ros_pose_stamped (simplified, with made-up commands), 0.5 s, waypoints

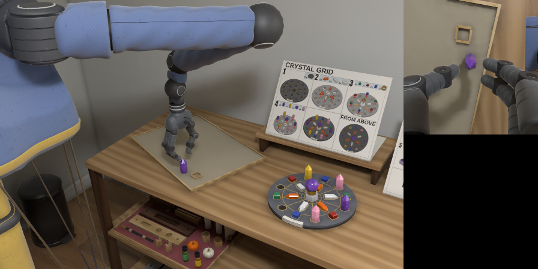R 563 -149 104, -1 -1 -100, -99 16 1, 36, tips 0 -30 177, 15 29 178, -15 29 178. Base. Camera -411 -1238 981, 62 62 -48, 68 -73 -7
pose: {position: {x: 0.5626, y: -0.1494, z: 0.1037}, orientation: {x: 0.649, y: -0.760, z: 0.001, w: 0.005}}
gripper: {position: 0.0362}
thumb: {thumb_x: 0.0000, thumb_y: -0.0299, thumb_z: 0.1769}
index: {index_x: 0.0152, index_y: 0.0289, index_z: 0.1784}
middle: {middle_x: -0.0152, middle_y: 0.0287, middle_z: 0.1780}
base: {forward: 0.0000, left: 0.0000, turn_left: 0.000}

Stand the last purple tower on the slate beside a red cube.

pose: {position: {x: 0.5643, y: -0.1475, z: 0.0591}, orientation: {x: 0.644, y: -0.765, z: 0.002, w: 0.002}}
gripper: {position: 0.0358}
thumb: {thumb_x: 0.0000, thumb_y: -0.0300, thumb_z: 0.1769}
index: {index_x: 0.0152, index_y: 0.0290, index_z: 0.1784}
middle: {middle_x: -0.0152, middle_y: 0.0285, middle_z: 0.1788}
